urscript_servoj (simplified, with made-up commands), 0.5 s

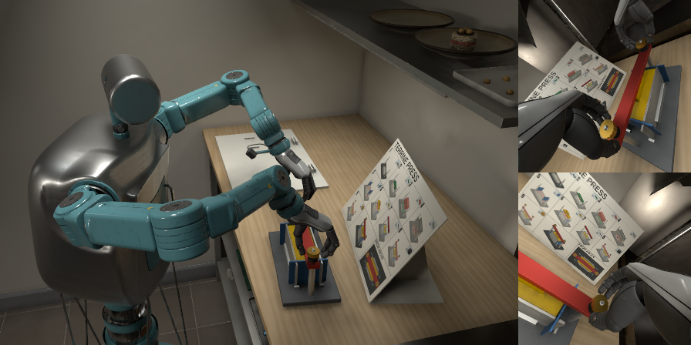R joints 119 31 -108 103 70 -66 74, 564 -110 159, 0 0 -100, 100 7 0, 36, tips 15 21 124, 24 72 125, 6 72 125. L joints 115 46 -101 117 70 -64 57, 506 135 155, 0 1 -100, -93 36 1, 36, tips 15 -22 124, 24 -72 125, 6 -72 125. Torso joints 287. Base. Camera 545 -1025 893, -11 86 -50, 99 12 0
right: servoj([2.0852, 0.5478, -1.8911, 1.7922, 1.2262, -1.1478, 1.2932])
right: rq_move(159)
right: set_thumb([0.015, 0.021, 0.124])
right: set_index([0.024, 0.072, 0.125])
right: set_middle([0.006, 0.072, 0.125])
left: servoj([2.0013, 0.7957, -1.7584, 2.0463, 1.2265, -1.1133, 1.0029])
left: rq_move(160)
left: set_thumb([0.015, -0.022, 0.124])
left: set_index([0.024, -0.072, 0.125])
left: set_middle([0.006, -0.072, 0.125])
set_torso([0.287])
set_base([0.000, 0.000, 0.0000])

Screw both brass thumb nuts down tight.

right: servoj([1.9156, 0.6672, -1.7144, 1.5785, 1.7745, -0.9090, -0.0802])
right: rq_move(157)
left: servoj([2.0038, 0.5041, -1.7563, 1.9540, 1.1940, -1.6942, 1.9573])
left: set_index([0.024, -0.073, 0.125])
set_torso([0.288])
